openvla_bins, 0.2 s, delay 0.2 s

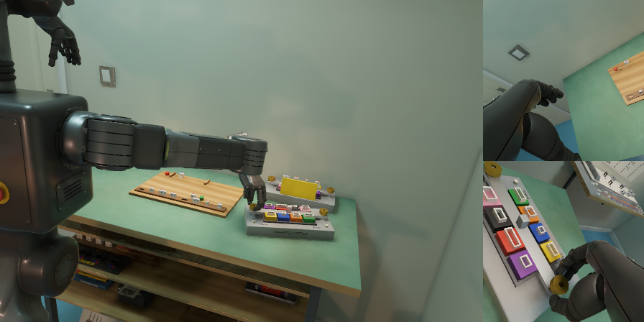R 42 151 1123, -9 94 34, 54 33 -78, 29, tips 16 25 124, 24 69 125, 6 69 125, -10 43 56, -22 42 51. L -537 -302 984, -9 94 34, -14 32 -94, 96, tips 15 12 123, 21 -106 124, 4 -106 125, -13 -107 122, -28 -104 102. Base. Camera 598, 9 -94 -34

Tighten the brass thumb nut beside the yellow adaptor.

128 128 128 135 49 99 81 127 127 128 128 128 128 128 129 128 128 127 131 128 126 131 128 128 128 128 128 128 255 128 128 128 128 128 128 128 128 128 128 128 128 128 128 128 128 128 128
